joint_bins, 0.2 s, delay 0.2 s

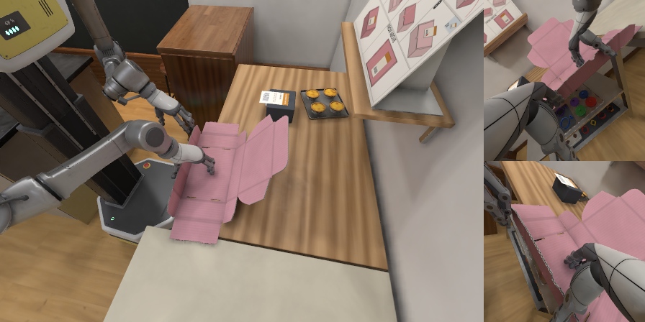R joints 32 37 -69 109 24 -63 43, 513 -86 847, -13 -11 -99, 80 57 -17, 104, tips 9 -11 133, 25 112 135, 6 109 134, -11 113 131. L joints -13 12 -51 121 -30 -76 47, 374 76 863, 3 0 -100, -100 2 -3, 104, tips 9 10 133, 25 -112 135, 6 -113 135, -12 -114 131. Torso joints 875. Base. Camera 812 -436 1478, -18 55 -81, 96 27 -3

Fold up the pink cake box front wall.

131 130 126 128 133 132 118 255 128 128 128 128 128 128 128 130 128 128 128 128 130 128 131 128 132 126 126 255 128 128 128 128 128 128 128 128 128 128 128 128 128 128 128 128
